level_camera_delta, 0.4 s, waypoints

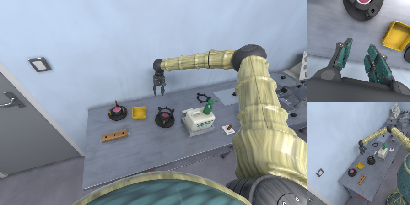R 38 674 773, 0 100 0, -99 0 -16, 42. Base. Head -20 46. Camera 848, 0 71 70, 100 0 0

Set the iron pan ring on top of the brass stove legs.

R648512543499508500500 B500500500
